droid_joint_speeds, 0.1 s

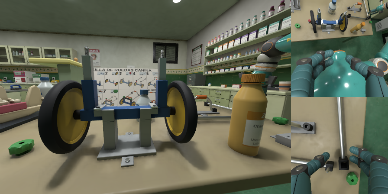R joints 86 80 -76 54 -76 74 -102, 580 -552 981, 24 3 -97, 9 -100 -1, 45, tips 0 -31 145, 12 31 147, -12 31 146. L joints 134 65 -29 121 -45 101 12, 183 81 1335, 33 -39 -86, -22 -92 33, 26, tips 0 22 145, 12 -21 146, -12 -21 146. Torso joints 467. Base. Head -8 9. Camera 199 -13 1076, 98 -14 -15, -14 -99 0

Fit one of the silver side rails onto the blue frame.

[-0.03, -0.06, 0.00, -0.10, 0.01, -0.02, -0.05, 0.66, 0.000, 0.015, 0.002, 0.000, -0.020, -0.002, 0.000, -0.011, 0.000, 0.00, 0.00, 0.00, 0.00, 0.00, 0.00, 0.00, 0.79, 0.000, 0.000, 0.000, 0.000, 0.000, 0.000, 0.000, 0.000, 0.000, 0.000, 0.000, 0.000, 0.00, 0.00, 0.00]
